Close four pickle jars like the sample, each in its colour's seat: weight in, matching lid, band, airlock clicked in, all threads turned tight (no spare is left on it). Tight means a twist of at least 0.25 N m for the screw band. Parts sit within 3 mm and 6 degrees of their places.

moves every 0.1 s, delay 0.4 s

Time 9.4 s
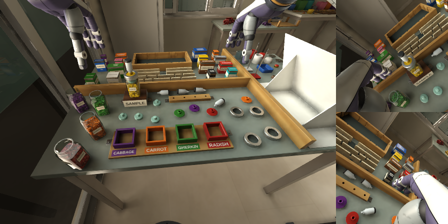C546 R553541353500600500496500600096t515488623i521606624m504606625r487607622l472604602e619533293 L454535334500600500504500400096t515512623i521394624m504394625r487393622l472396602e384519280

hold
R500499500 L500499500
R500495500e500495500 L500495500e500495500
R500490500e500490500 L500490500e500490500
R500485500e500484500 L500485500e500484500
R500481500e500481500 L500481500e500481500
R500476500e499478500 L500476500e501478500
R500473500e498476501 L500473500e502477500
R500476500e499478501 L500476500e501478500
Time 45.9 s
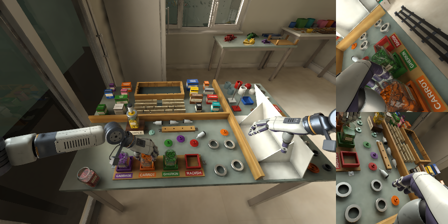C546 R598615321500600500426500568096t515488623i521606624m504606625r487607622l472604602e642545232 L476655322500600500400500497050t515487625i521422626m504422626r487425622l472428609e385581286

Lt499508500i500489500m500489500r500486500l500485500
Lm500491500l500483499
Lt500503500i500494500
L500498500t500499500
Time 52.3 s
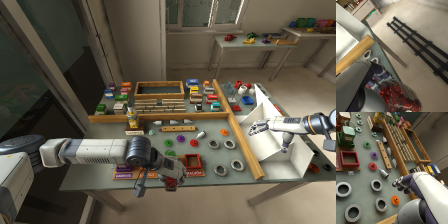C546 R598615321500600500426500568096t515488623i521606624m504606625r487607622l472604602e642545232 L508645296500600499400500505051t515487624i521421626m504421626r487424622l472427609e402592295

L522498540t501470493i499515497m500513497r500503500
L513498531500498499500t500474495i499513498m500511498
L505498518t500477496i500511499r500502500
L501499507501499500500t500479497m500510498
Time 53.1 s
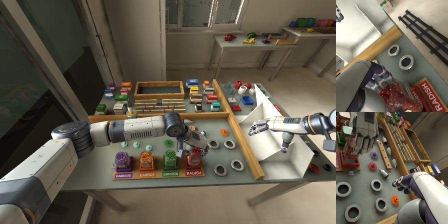C546 R598615321500600500426500568096t515488623i521606624m504606625r487607622l472604602e642545232 L533645323500600499400500496050t515486625i521421625m504421626r487424622l472427609e429591307

L501511499500502500500t501467492i499516497m500513497r501504499
L501517499500502500500t501466492
L501520500r500503500
L500518500t501468492m501513497
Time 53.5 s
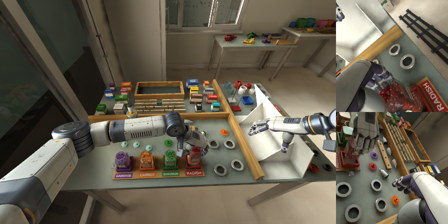C546 R598615321500600500426500568096t515488623i521606624m504606625r487607622l472604602e642545232 L533645324500600500400500496050t515487625i521421626m504421626r487424622l472427609e429591307

L500516500t501469493i500515498m501512497
L500510500t501471494i500514498
Lt501473494i500513498
Lt500474495m500511497
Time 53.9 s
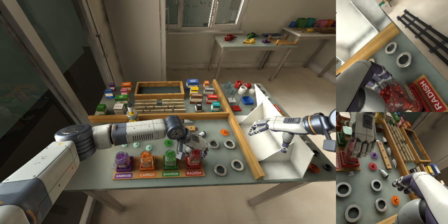C546 R598615321500600500426500568096t515488623i521606624m504606625r487607622l472604602e642545232 L533651324500600500400500498050t515487625i521421626m503422626r488424621l472427609e430594306

Lt500475495i500512498
hold
L500501500t500481497i500509499m500508498r500502500
Lt500493500i500503500m500503500r500501500
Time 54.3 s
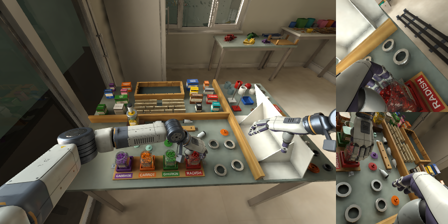C546 R598615321500600500426500568096t515488623i521606624m504606625r487607622l472604602e642545232 L533655324500600500400500498050t515487625i521421626m504421626r487424622l472427609e431596305

L500500500t500501500i500499500m500499500r500499500l500499500
Lt500503500i500497500m500497500r500496500l500496500
Lt500504500i500495500m500495500r500494500l500494500
Lt500509499i500489499m500489499r500488500l501486500
Lt500506500i500493500m500492500
L500499500t500503500m500496500
Lt500499500l500498500
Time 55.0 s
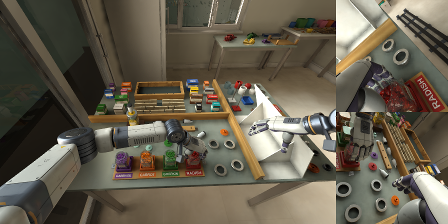C546 R598615321500600500426500568096t515488623i521606624m504606625r487607622l472604602e642545232 L533655324500600500400500498056t515490625i521419626m504419626r487422622l472424609e431596305

Ll500498499
hold
L500499500
hold
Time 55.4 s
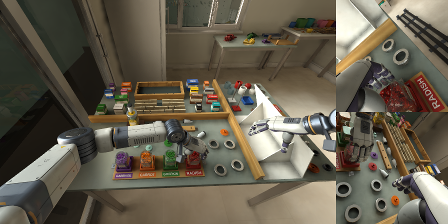C546 R598615321500600500426500568096t515488623i521606624m504606625r487607622l472604602e642545232 L533655324500600500400500498070t515496624i522411626m503411626r487412622l473411609e431596305

hold
hold
L500490500
L500479500
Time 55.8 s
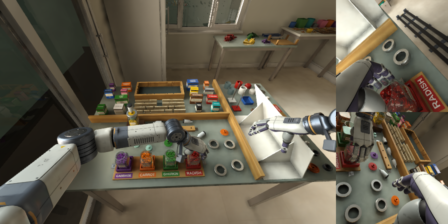C546 R598615321500600500426500568096t515488623i521606624m504606625r487607622l472604602e642545232 L533655324500600500400500498068t515495624i522411626m503411626r487411622l473413610e431596305

L500471501
L500469500e497483508
L500473500
L500479500
L500489500
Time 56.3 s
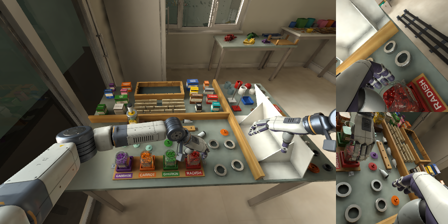C546 R598615321500600500426500568096t515488623i521606624m504606625r487607622l472604602e642545232 L533651324500600500400500498068t515495624i522411626m503411626r487411622l474413610e430595306

hold
hold
hold
L500500500
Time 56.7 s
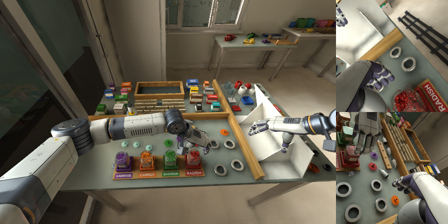C546 R598615321500600500426500568096t515488623i521606624m504606625r487607622l472604602e642545232 L533640324500600500400500498068t515495624i522411626m503411626r487411622l474413610e429589308

hold
L500501500
hold
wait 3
Lt500502500i499498500m501506498r500501500
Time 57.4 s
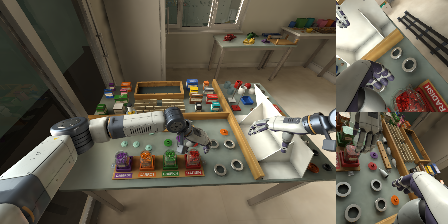C546 R598615321500600500426500568096t515488623i521606624m504606625r487607622l472604602e642545232 L533639324500600500400500498068t515495624i522411626m503411626r487411622l474413610e429589308

Lt500507500i497492500m501523490r500516496l499502501
Lt500513500i495487499m501537472r501540479l503530497
Lt500515499i495486498m502536460r503545455l506549476
Lm503521461r503529452l505540456
Ll502517456
Lm500501491l500500474
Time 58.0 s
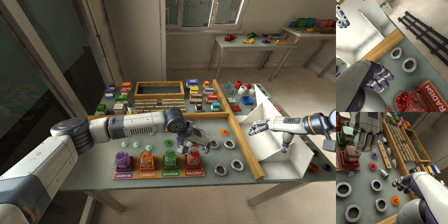C546 R598615321500600500426500568096t515488623i521606624m504606625r487607622l472604602e642545232 L533640324500600500400500498067t515499624i520406626m504427620r487422619l473415610e429589308

Lm500500497r500499496l501499493
L498499501500499500500t500490501i499505501r500500498l500499496
L487495505500496500500t500484501i499511501
L473491510500491500500t500486501i500513501
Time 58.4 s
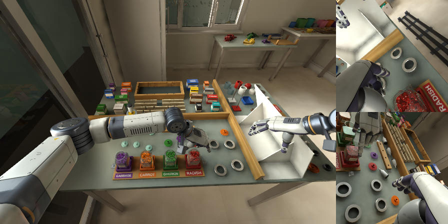C546 R598615321500600500426500568096t515488623i521606624m504606625r487607622l472604602e642545232 L533640324500600500400500498071t515512623i515394624m506456576r490460569l478462566e429589308

L459490515500487500500t500488500i500513500
L451492518500485500500t500487500i500513500l501500500
L447495520500484500500t500487500i500513500
L447499520500483500500t500488500i500513500e457493482
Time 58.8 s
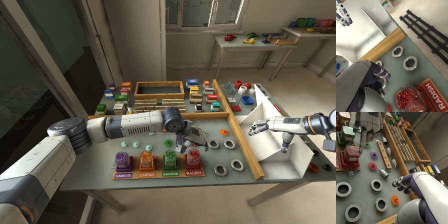C546 R598615321500600500426500568096t515488623i521606624m504606625r487607622l472604602e642545232 L530638325500600500400500494055t515500624i515403625m506456574r490460566l478461560e427588308

L447503520500483500500t500490500i500512500e459493480
L448507520500483500500t500492500i500510500
L448513520500483500500t501497499i501506499r500500499
L451518518500484500500t502478494i503523494m500500497r500500497l500500498
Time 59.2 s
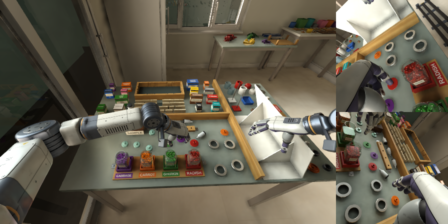C546 R598615321500600500426500568096t515488623i521606624m504606625r487607622l472604602e643545232 L511636332500600500404500473032t515485625i515419625m506456574r490460566l479461560e411586303

L454526517500484501500t501493499i501507499m500500499r500500499l500500499
L461531514500485501500t502477493i503521493m500500498r500499498l500500498
L473532510500487500500t499510503i498489504m500500502r500500502l500500501
L484526506500490500500i498488503
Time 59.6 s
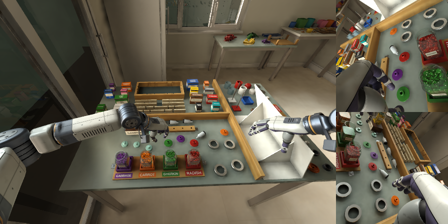C546 R598615321500600500426500568096t515488623i521606624m504606625r487607622l472604602e642545232 L489639340500600500413500451017t515476624i516431625m506456574r490460566l479461559e396585294

L493515503
L498505501
hold
hold
